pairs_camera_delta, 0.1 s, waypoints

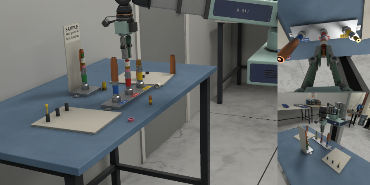R -47 -148 1752, 5 95 29, 52 -27 81, 10. Camera 1388, -5 -95 -29

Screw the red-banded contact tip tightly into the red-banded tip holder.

position x=+0 y=+0 z=+0 rotation rx=+2.3 ry=+45.3 rz=+13.9 grip=-10
